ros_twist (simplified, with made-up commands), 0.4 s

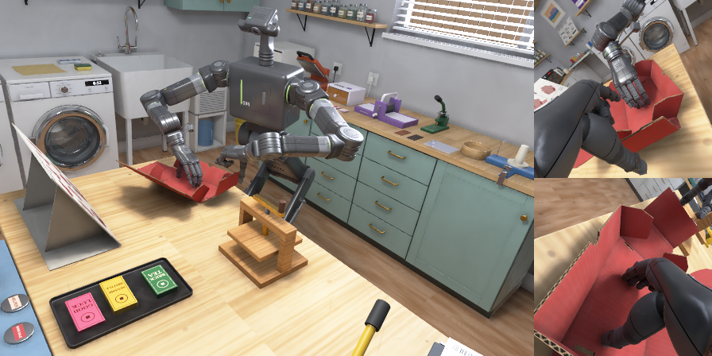R 458 -34 796, 11 1 -99, 2 100 1, 85, tips 15 -4 124, 21 96 125, 4 96 125, -12 97 122, -28 97 106. L 474 165 908, -1 -34 -94, 2 94 -34, 69, tips 15 11 123, 15 -103 125, 6 -43 74, -10 -40 67, -21 -39 60. Base. Camera 1471 888 1522, -77 -44 -46, -53 84 10

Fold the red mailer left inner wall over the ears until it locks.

right_twist: {linear: {x: 0.002, y: -0.020, z: 0.192}, angular: {x: 0.00, y: 0.01, z: 0.00}}
right_gripper: {position: 0.096}
right_thumb: {thumb_x: 0.000, thumb_y: -0.026, thumb_z: -0.005}
right_index: {index_x: -0.001, index_y: 0.025, index_z: -0.003}
right_middle: {middle_x: 0.000, middle_y: 0.026, middle_z: 0.000}
right_ring: {ring_x: 0.000, ring_y: 0.025, ring_z: -0.002}
right_little: {little_x: -0.001, little_y: 0.018, little_z: -0.009}
left_twist: {linear: {x: -0.004, y: -0.009, z: 0.086}, angular: {x: 0.03, y: 0.01, z: 0.00}}
left_gripper: {position: 0.041}
left_thumb: {thumb_x: 0.001, thumb_y: -0.032, thumb_z: -0.002}
left_index: {index_x: 0.000, index_y: 0.031, index_z: -0.002}
left_middle: {middle_x: 0.000, middle_y: 0.000, middle_z: 0.000}
left_ring: {ring_x: 0.000, ring_y: 0.000, ring_z: 0.000}
left_little: {little_x: 0.000, little_y: 0.000, little_z: 0.000}
cmd_vel: {linear: {x: 0.000, y: 0.000}, angular: {z: 0.000}}
